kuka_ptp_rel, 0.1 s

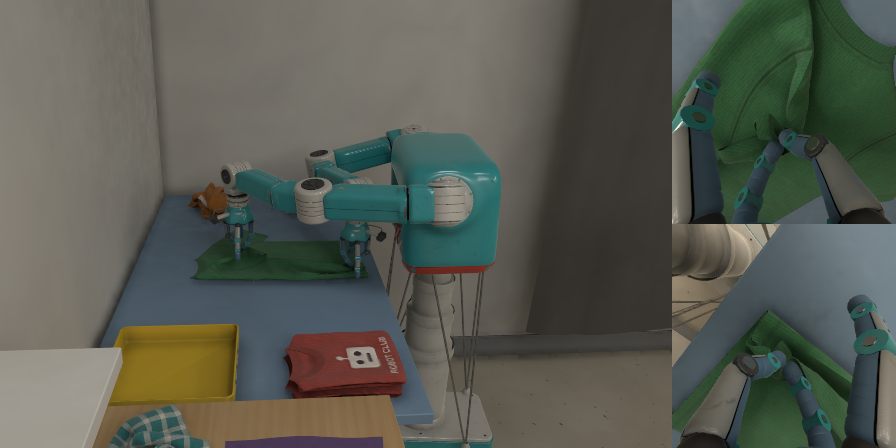R joints 85 5 -73 107 79 -95 111, 248 75 44, 0 0 -100, 100 9 0, 0, tips 0 -7 123, 75 0 122, 0 6 124, -75 0 122. L joints 90 11 -65 41 -99 91 51, 578 27 62, -1 0 -100, 100 8 -1, 0, tips 0 3 123, 75 0 122, 0 -10 124, -76 0 122. Torso joints 351. Base. Camera 337 1588 786, -2 -92 -38, -100 0 4

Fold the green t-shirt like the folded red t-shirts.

R: PTP_REL {A1 -0.12, A2 0.08, A3 -0.12, A4 0.05, A5 -0.13, A6 0.08, A7 -0.05}
R: GRIP(0.0)
L: PTP_REL {A1 -0.01, A2 -1.22, A3 -0.23, A4 -1.90, A5 -0.14, A6 -0.66, A7 -0.69}
